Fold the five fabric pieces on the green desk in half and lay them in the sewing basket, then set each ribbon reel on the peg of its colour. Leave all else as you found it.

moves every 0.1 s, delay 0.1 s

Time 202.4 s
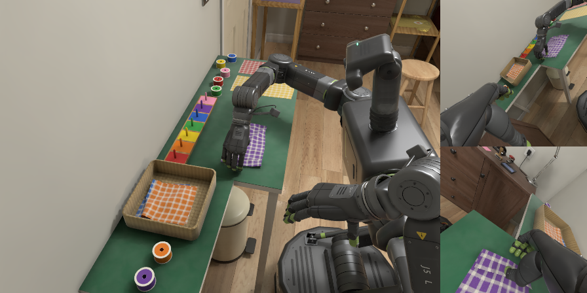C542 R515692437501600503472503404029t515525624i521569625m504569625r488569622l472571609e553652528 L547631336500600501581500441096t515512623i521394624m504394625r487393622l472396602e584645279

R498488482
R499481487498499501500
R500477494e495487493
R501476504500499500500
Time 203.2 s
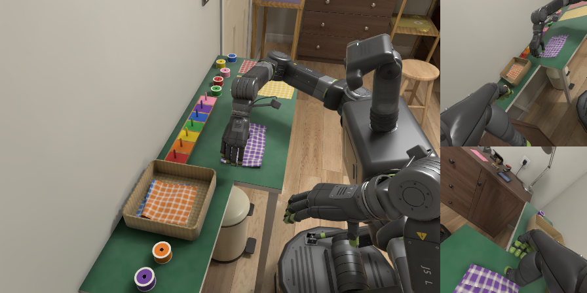C542 R514680436500600500474500403029t515525624i521569625m504569625r488569622l472571609e554647528 L547631336500600501581500441096t515512623i521394624m504394625r487393622l472396602e584645279

R505498525
R505498525
R506499526
R506498526
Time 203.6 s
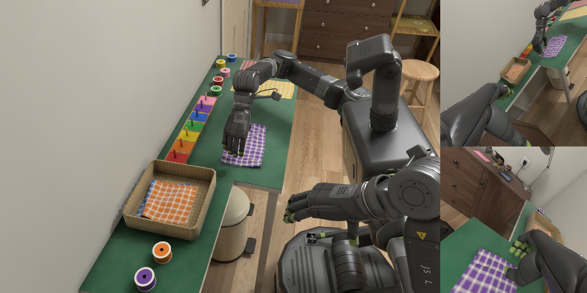C542 R516680446500600500474500403029t515525624i521569625m504569625r488569622l472571609e561649535 L547631336500600501581500441096t515512623i521394624m504394625r487393622l472396602e584645279

R506498526e519499513
R505498525
R505499526
R505499526
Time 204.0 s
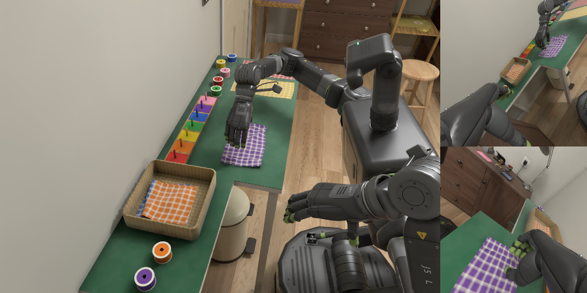C542 R518679455500600500474500403029t515525624i521569625m504569625r488569622l472571609e567649539 L547631336500600501581500441096t515512623i521394624m504394625r487393622l472396602e585645279

R505499525
R505498523
R505498521
R504498518
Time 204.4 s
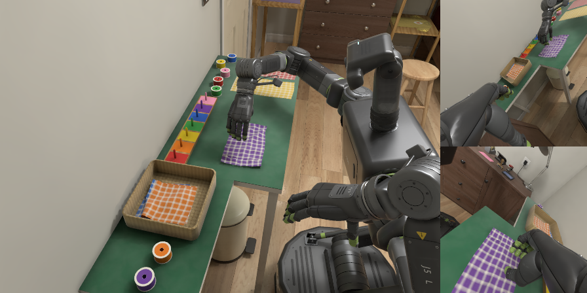C542 R519679465500600500474500403029t515525624i521569625m504569625r488569622l472571609e575650544 L547631336500600501581500441096t515512623i521394624m504394625r487393622l472396602e585645279

R503499513
R502499507
hold
hold
